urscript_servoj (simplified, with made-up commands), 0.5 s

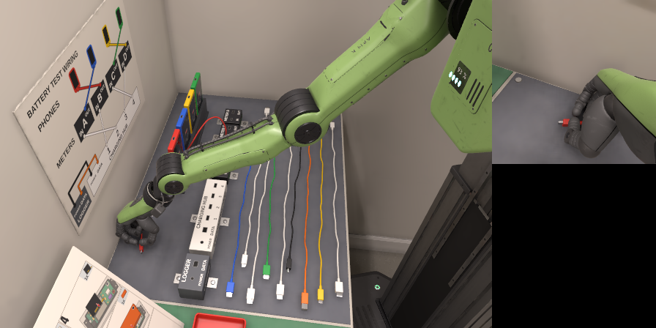R joints 39 0 35 -40 29, 674 -137 7, 1 30 -95, 91 -39 -12, 0, tips 18 37 106, 19 57 108, 7 44 74, -10 40 66. Torso joints 834. Base. Camera 526 412 824, -13 -68 -73, -98 18 0
servoj([0.6808, -0.0033, 0.6057, -0.6982, 0.5116])
rq_move(255)
set_thumb([0.018, 0.037, 0.106])
set_index([0.019, 0.057, 0.108])
set_middle([0.007, 0.044, 0.074])
set_ring([-0.010, 0.040, 0.066])
set_torso([0.834])
set_base([0.000, 0.000, 0.0000])

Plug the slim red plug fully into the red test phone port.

servoj([0.6374, -0.0066, 0.6831, -0.7361, 0.5131])
set_thumb([0.017, 0.037, 0.107])
set_ring([-0.010, 0.040, 0.067])
